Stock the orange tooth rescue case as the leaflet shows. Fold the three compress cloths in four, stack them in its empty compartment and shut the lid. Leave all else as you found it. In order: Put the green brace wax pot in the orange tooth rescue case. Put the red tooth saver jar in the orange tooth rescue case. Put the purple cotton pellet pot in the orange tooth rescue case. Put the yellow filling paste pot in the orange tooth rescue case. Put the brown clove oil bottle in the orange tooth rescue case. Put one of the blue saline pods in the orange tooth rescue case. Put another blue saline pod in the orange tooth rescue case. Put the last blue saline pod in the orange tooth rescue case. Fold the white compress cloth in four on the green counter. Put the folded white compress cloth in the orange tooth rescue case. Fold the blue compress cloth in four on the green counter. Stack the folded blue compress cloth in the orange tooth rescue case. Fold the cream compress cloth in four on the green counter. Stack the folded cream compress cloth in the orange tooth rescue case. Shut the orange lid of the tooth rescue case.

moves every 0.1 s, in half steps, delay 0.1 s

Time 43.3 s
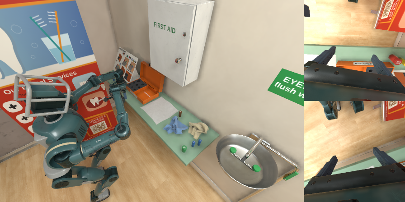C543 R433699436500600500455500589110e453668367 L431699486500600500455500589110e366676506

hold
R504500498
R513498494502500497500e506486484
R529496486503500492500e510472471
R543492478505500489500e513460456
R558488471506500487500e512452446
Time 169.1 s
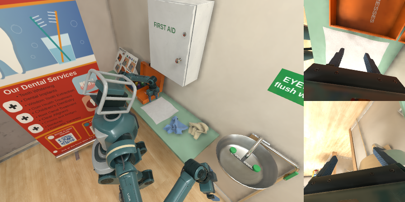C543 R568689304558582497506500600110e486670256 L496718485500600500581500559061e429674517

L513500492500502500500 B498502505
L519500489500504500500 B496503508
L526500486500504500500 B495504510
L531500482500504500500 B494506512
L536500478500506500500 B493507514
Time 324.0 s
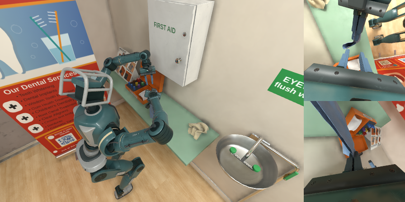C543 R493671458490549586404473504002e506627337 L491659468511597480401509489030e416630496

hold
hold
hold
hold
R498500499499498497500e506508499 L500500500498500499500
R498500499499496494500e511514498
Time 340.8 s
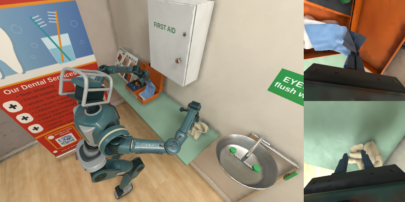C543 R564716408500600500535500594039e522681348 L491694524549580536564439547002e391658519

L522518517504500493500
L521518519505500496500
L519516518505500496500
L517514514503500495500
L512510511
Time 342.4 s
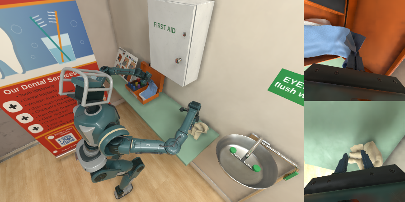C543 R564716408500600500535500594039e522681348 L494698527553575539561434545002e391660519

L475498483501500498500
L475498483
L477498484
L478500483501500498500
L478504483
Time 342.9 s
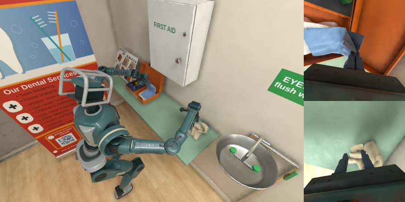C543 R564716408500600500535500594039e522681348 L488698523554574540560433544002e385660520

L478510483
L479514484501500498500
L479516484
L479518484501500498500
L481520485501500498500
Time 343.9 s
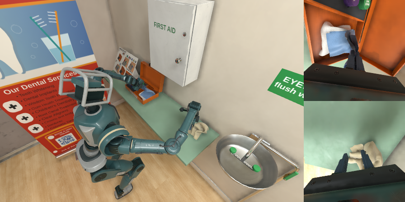C543 R564716408500600500535500594039e522681348 L478705515556572541558430543002e378664521

L484522487501500498500
L486518488501500498500e490502501
L488516489
L491512492501500498500
L495510497
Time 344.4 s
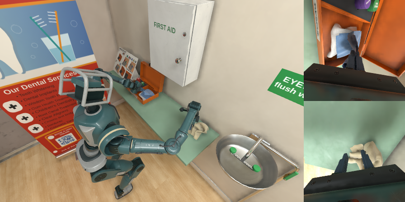C543 R564716408500600500535500594039e522681348 L474710511558570542556429542002e375666521

hold
hold
hold
L501504498501500498500
L502508497
L504516498504500498500
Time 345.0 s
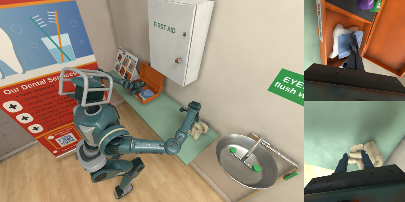C543 R564716408500600500535500594039e522681348 L473712511558569543556428541002e375667521

L504520498506500494500
L505524496504500493500
L505522496504500493500
L505518496
L502512497502500497500
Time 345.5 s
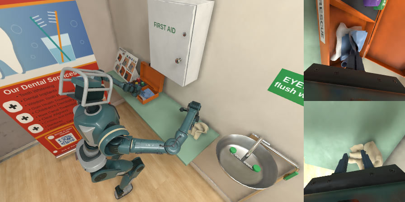C543 R564716408500600500535500594039e522681348 L475717510561565545553424539002e377670522

L501506498
L500502500
hold
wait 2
L502498501500500500515
L503496502500500500518
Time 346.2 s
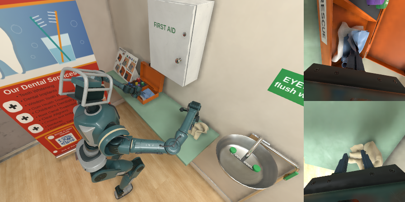C543 R564716408500600500535500594039e522681348 L475719510562564546552423538003e377671522

L505494503
L505494503
L503496502
hold
hold
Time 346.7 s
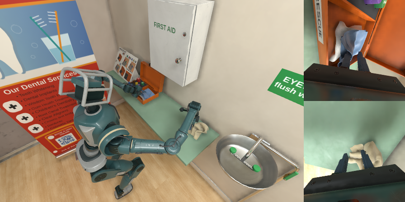C543 R564716408500600500535500594039e522681348 L476717510562564546552423538020e378671522

hold
L497498498
L492498494
L485496490
L478494486
L475488481
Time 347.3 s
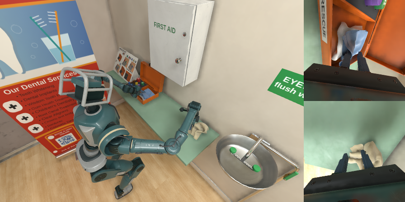C543 R564716408500600500535500594039e522681348 L474717509562564546552423538020e376671522

L473486479
L473484479498500503500
L473482482497500505500
L477478484497500505500e487480498
L477476484497500505500
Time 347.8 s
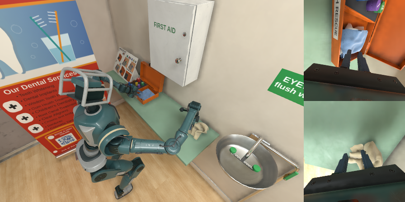C543 R564716408500600500535500594039e522681348 L466712503560566544553425539020e372668521

L478472486497500505500
L481470485497500505500
L483472486497500505500
L486474488498500503500
L490480493498500503500
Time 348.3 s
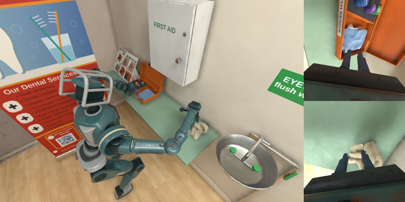C543 R564716408500600500535500594039e522681348 L461705499558570543556428541020e369664521

L495486497
hold
hold
hold
R502506501
R503512502500504500500
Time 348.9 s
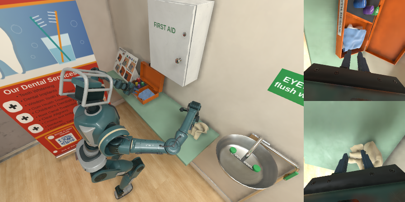C543 R564717408500600500535500594039e522681349 L460703499557571542557429542020e369664521

R506522506498506499500
R507530507500506500500
R507536504500506500500
R504538501
R502536501500502500500
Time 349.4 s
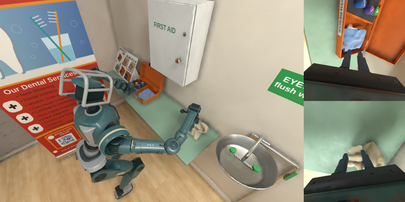C543 R566724409500600500539500592039e522684350 L460703499557571542557429542020e369664521

R499534502
R499528502
R500518500
hold
hold
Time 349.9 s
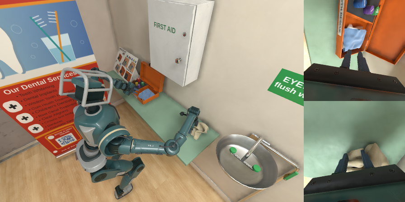C543 R566731410500600500540500592039e522687350 L460703499557571542557429542020e369664521

R500500500
hold
R500502500
R500504500
R500506500
R500506500
R500508500
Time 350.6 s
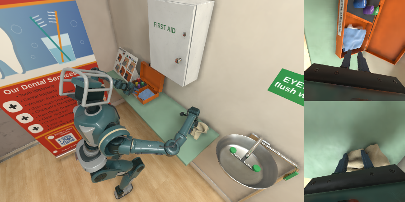C543 R566731410500600500540500592039e521687350 L460703499557571542557429542020e369664521

hold
hold
R500508500
R498508499499500502494
hold
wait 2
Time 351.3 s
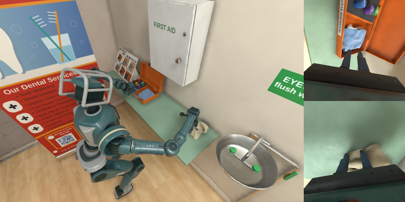C543 R566732410500600501540499592033e521687349 L460703499557571542557429542020e369664521

R499508497497500501493
hold
hold
hold
R499506497499500502494
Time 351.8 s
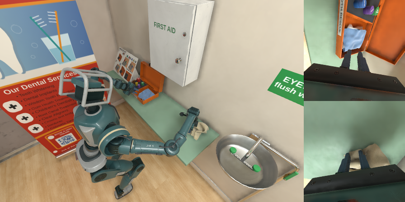C543 R566732410501600500540499592026e521687349 L460703499557571542557429542020e369664521

hold
R499508497
hold
R499508497497500501493
hold
hold
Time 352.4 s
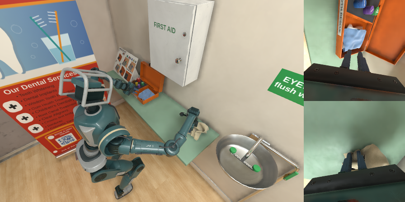C543 R566732410501600501540499592014e521687349 L460703499557570542557429542020e369664521

hold
R499508497499500502493
R499508497499500502493
hold
R499508497499500502495
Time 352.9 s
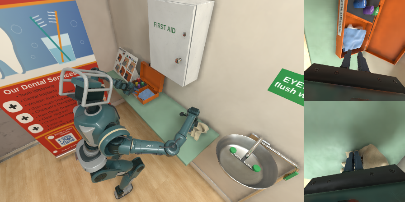C543 R566732410501600501540499592004e521687349 L460703499557571542557429542020e369664521

hold
hold
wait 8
R499502497497502501500 L501500498498500499500
R499494497 L503498495497500498503
R498480499500502500500 L505496489493500496500
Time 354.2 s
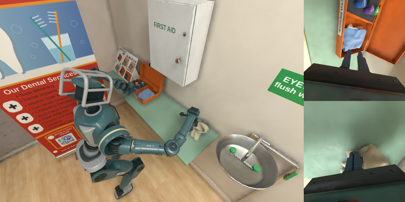C543 R566731410501600500540500592002e521687349 L460703499557571542556429542020e369664521

R497466501501502498500 L507494486492502494505
R494456501502504497500 L508494481490504493500
R494452501 L509494479487504491503
R492450502504504498500 L512494479487504491500
R491450503504504498500 L514494478486502493500
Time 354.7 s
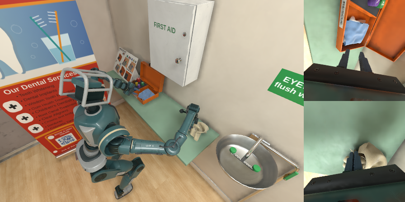C543 R564720410503600502543497590002e522683348 L463701494563570533553430548029e368664521

R488452504503506495500 L516494477482504491500
R486456503504508493500 L516496477479504491500
R482456505507510493500 L517496478478504490500
R480456508509510494500e499482483 L518496476477504492500
R476458511506510494500e500474486 L518496476477504492500
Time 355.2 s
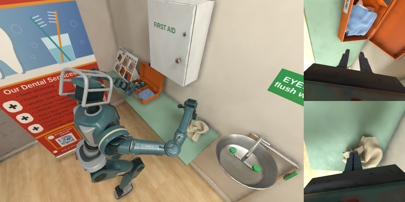C543 R560708411509599506549490587002e522679345 L467700488570569518549436559029e368665521

R473458508506510494500e500474486 L518496476478504490500
R470460509507510493500e500476486 L520496477478506490500
R469460510507510493500e500476486 L520496477477506492500
R469460510507510493500e500478493 L521496476477504492500
R468460512508510496500e499482494 L521496476477504492500
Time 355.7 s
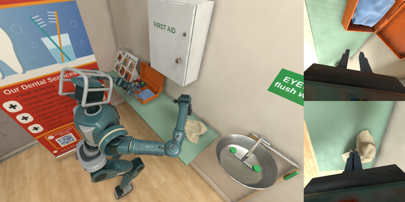C543 R552697413516598511556482581002e522673341 L473699482576565501547445569029e368667521

R468460512509510494500e499476494 L520496477478504490500
R469460510507510493500e497468493 L520496477478504490500
R471460512507510493500 L520498477476504493500e503506502
R471460512508510496500 L519500479476506496500
R471460512508508496500e498480499 L521498480479506498500
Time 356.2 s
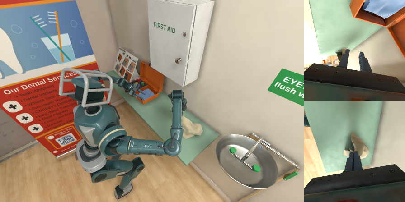C543 R544686416523596516562473574002e522666340 L478698476580558484546458578029e369669521

R472462510509508494500e496472495 L519502479478504500500
R471460512509510494500e497474498 L519502479477504502500
R471460512511510495500e498480503 L519504479477504502500
R469462513511510495500e497478508 L521502480478504500500
R468462512509510494500e495472504 L521504480478504500500
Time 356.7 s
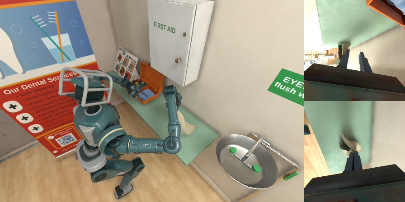C543 R536676419530593522566463566002e521660340 L484699470578554470550475583029e374671522

R468462512508510496500e493466503 L519504482478506500500
R468462512508508496500e494468506 L521504483477506502500
R469462513509508494500e494474508 L521504483477504502500
R468464512509510494500e493470507 L521504483478504500500
R471466512508510496500e491464503 L518506483481504499500
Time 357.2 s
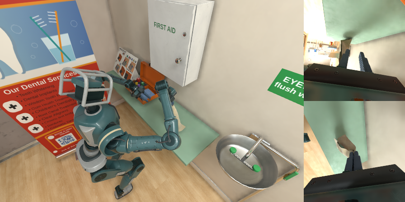C543 R528667422536590526569456558002e519653342 L489700466576548457553491584029e378673522

R474470509508508496500e491470506 L516504487483504501500
R483480508e495484504 L512504489487502501500
R489488505503502499500 L508502496493500500500
R496494502503502499500
L501500498
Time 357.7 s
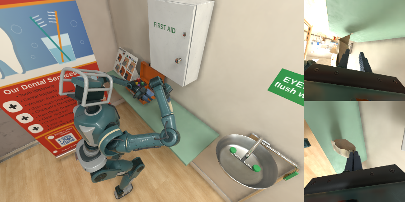C543 R523661424539587528570452552002e518647343 L492701463576543450555500584029e382676522

R500500500
L500500500
hold
hold
hold
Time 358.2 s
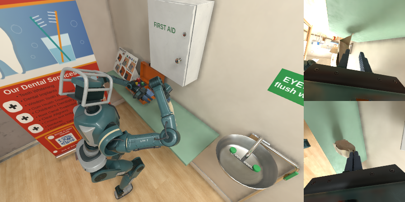C543 R523661424540587529570451551002e518647343 L492700463576543450555500584029e382677521

hold
hold
hold
hold
hold
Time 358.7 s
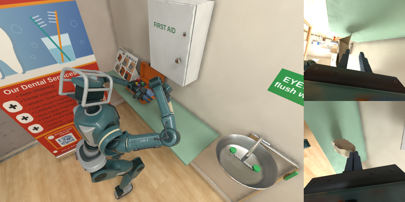C543 R523661424540587529570451551002e518647343 L492701463576543450555500584029e382677521

hold
hold
hold
hold
hold
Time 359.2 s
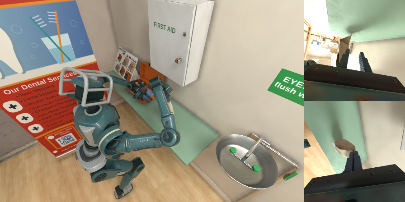C543 R523661424540587529570451551002e518647343 L492701463576543450555500584029e382677521

hold
hold
hold
hold
hold
